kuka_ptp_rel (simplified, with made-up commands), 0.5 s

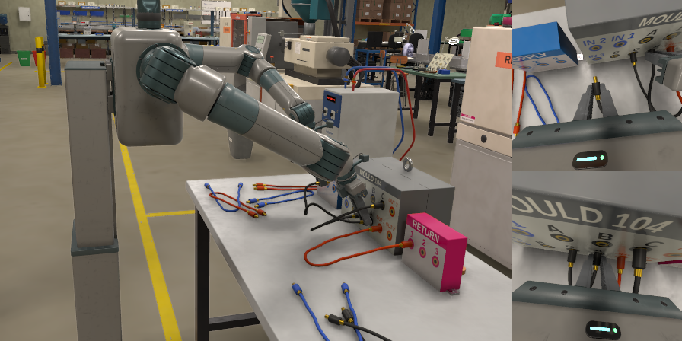R joints 62 13 -87 75 -143 69 71, 738 -26 910, 47 0 -88, 1 -100 0, 17. L joints 89 32 -117 103 -120 59 -96, 655 162 989, 34 0 -94, 1 -100 0, 17. Torso joints 894. Base. Camera -97 -1466 1544, 28 92 -28, 96 -29 3

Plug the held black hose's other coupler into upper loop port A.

R: PTP_REL {A1 -0.61, A2 1.56, A3 -0.33, A4 5.64, A5 -1.83, A6 3.22, A7 3.08}
R: GRIP(0.3)
L: PTP_REL {A1 0.31, A2 0.43, A3 -0.01, A4 1.56, A5 -0.84, A6 0.62, A7 1.19}
L: GRIP(0.3)
SET_base({forward 1.8, left 0.2, turn_left 0.06})
